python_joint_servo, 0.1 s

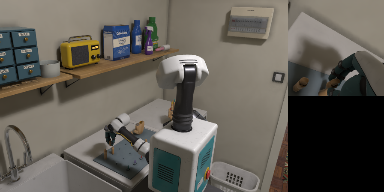R joints 33 11 76 3 -73 12, 608 -339 947, 0 1 -100, 97 -25 0, 9, tips 15 33 124, 24 58 126, 7 56 125, -10 41 57, -22 42 51. Torso joints 430. Base. Camera -276 630 1761, 52 -78 -35, -83 -56 3
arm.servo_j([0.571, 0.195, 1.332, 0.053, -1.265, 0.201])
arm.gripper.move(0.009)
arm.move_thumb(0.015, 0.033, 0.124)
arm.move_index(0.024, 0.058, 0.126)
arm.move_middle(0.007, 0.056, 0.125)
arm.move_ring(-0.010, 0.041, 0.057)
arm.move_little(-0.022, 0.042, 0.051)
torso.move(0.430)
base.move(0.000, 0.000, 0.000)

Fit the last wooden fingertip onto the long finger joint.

arm.servo_j([0.582, 0.148, 1.310, -0.160, -1.303, 0.462])
arm.gripper.move(0.000)
arm.move_thumb(0.016, 0.046, 0.120)
arm.move_index(0.023, 0.051, 0.123)
arm.move_middle(0.006, 0.050, 0.122)
arm.move_ring(-0.010, 0.042, 0.057)
arm.move_little(-0.021, 0.042, 0.051)
